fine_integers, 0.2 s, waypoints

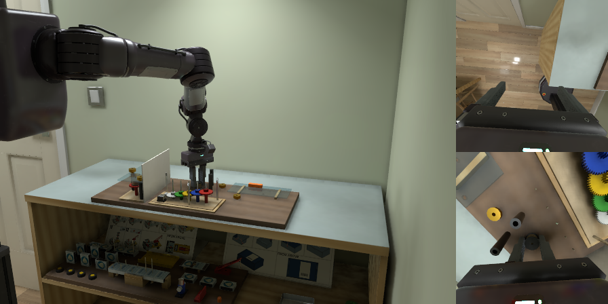R 565 -279 36, 0 0 -100, -86 51 0, 29. L 481 421 290, 0 0 -100, 0 -100 0, 110. Base. Camera -648 -799 497, 92 31 -25, 32 -95 0
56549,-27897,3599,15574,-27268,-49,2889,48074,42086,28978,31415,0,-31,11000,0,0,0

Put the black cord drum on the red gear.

56533,-27873,3539,15584,-27266,-49,40,48056,42096,28981,31427,0,-30,11000,2,-9,5
